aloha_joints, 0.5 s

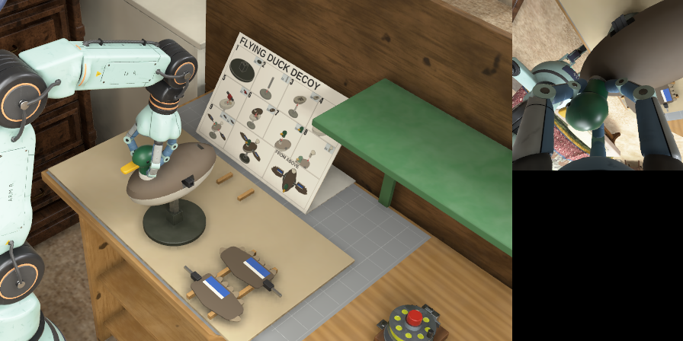R joints 1 -6 105 5 82 62, 321 16 233, -21 8 -97, 43 -89 -17, 30, tips 0 -25 145, 18 10 145, -20 13 144. Torso joints 151. Base. Camera -365 -949 1268, 54 52 -66, 72 -69 6
[0.013, -0.098, 1.833, 0.081, 1.425, 1.075, 0.21, 0.000, -0.025, 0.145, 0.018, 0.010, 0.145, -0.020, 0.013, 0.144, 0.151, 0.000, 0.000, 0.000]

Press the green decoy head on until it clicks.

[0.015, -0.083, 1.815, 0.081, 1.442, 1.074, 0.26, 0.000, -0.030, 0.145, 0.021, 0.012, 0.145, -0.023, 0.015, 0.145, 0.151, 0.000, 0.000, 0.000]
